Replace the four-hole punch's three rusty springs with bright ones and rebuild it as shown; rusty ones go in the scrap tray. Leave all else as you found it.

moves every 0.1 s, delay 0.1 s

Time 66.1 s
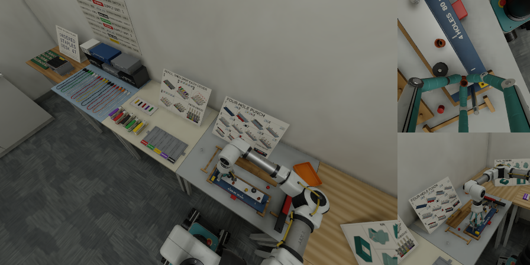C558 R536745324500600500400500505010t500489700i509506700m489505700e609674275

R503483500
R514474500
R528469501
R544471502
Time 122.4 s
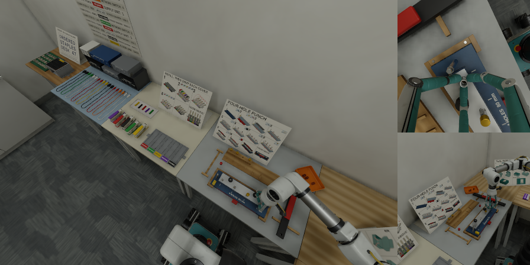C558 R587746285504600498400504505012t500488699i511506700m489507700e639668218

Rt500502500i498498499m505497498
Rt500503502i495497501m506496500
R499498500500500501500t500505502i493497502m506496501
R499496500501500502500t500505502i493498502m506497502
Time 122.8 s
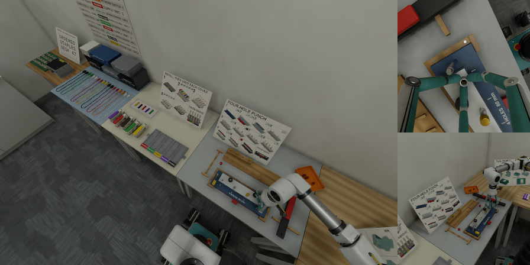C558 R587746285503600499400503505012t500488699i512506699m490506699e639668217

R499494500502500503500t500506500i492498500m507497500
R499490499t500506499i491497498m508497498
R499490499t500506496i493497496m507497496
R499492500
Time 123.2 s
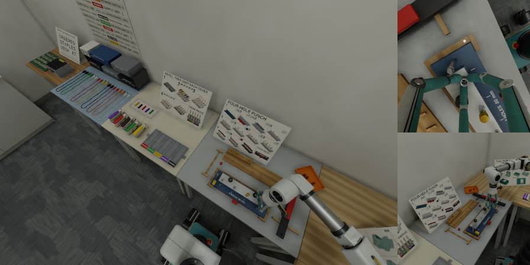C558 R587745285500600500400500505011t500489702i510507702m490506702e639668214

hold
hold
hold
R500503504493500504500
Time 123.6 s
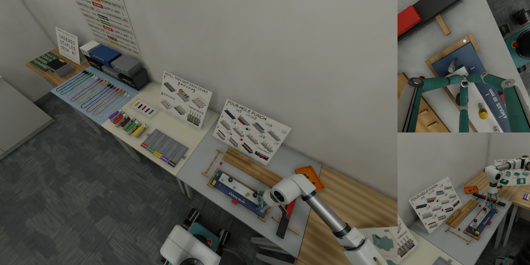C558 R587742285500600500400500505010t500490699i510507701m490507701e639667214

R502506507487500508500
R503508508485500509500
R502507507488500508500
R500505502492500505500e499502508
